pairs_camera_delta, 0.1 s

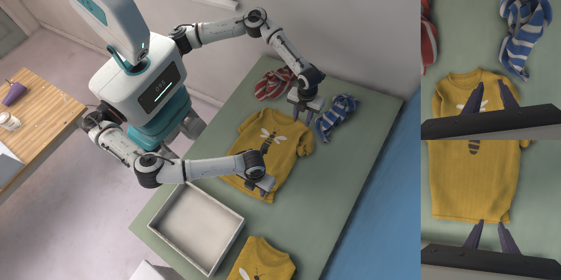R 178 192 956, 20 49 85, 79 43 -43, 41. L 389 -83 1063, 20 49 85, 79 43 -44, 42. Base. Camera 1004, -20 -49 -85

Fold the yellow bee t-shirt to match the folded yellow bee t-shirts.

R: position x=+1 y=+2 z=+4 rotation rx=+0.0 ry=+0.1 rz=+0.0 | L: position x=+1 y=+1 z=+4 rotation rx=+0.0 ry=+0.1 rz=+0.1 | base forward=+0 left=+0 turn_left=+0.0
